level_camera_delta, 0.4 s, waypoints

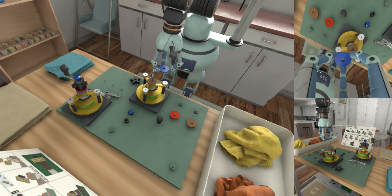R 97 349 476, 0 100 -1, -87 1 49, 38, tips 0 -27 146, 24 14 146, -23 13 146. Base. Camera 553, 6 75 66, 100 -8 0

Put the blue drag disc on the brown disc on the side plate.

R462486510501500500485t500510497i487493495m513493495 B500500500
